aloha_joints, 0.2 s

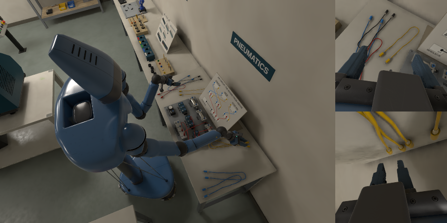R joints -3 34 58 -38 -49 -131, 786 -279 854, 70 -43 -57, 52 85 0, 26. L joints 20 4 140 0 -94 0, 504 371 1024, 72 26 -64, 34 -94 0, 94. Torso joints 628. Base. Camera 175 -661 2134, 12 56 -82, 93 -34 -10
[0.353, 0.071, 2.440, 0.001, -1.635, -0.001, 1.00, -0.057, 0.588, 1.010, -0.667, -0.851, -2.288, 0.28, 0.628, 0.000, 0.000, 0.000]

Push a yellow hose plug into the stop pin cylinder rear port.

[0.353, 0.087, 2.448, 0.001, -1.659, -0.001, 1.00, -0.057, 0.586, 1.034, -0.655, -0.868, -2.306, 0.28, 0.615, 0.000, 0.000, 0.000]
